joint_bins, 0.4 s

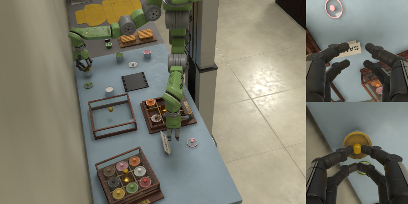R joints 1 14 39 44 139 120 -24, 585 -202 78, -1 0 -100, -95 31 1, 9, tips 18 -12 145, 18 13 146, -18 5 143, -18 -4 143. L joints 69 -27 83 51 128 138 -52, 220 559 157, 0 0 -100, 35 94 0, 28, tips 19 22 147, 18 -22 147, -18 -21 147, -18 21 147. Torso joints 838. Base. Camera 494 1565 1408, -13 -70 -70, -97 25 -7

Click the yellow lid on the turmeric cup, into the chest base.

128 123 159 127 104 167 104 0 128 128 128 128 128 128 128 128 128 128 128 128 128 128 128 128 128 128 128 56 128 128 128 128 128 128 128 128 128 128 128 128 128 128 128 128
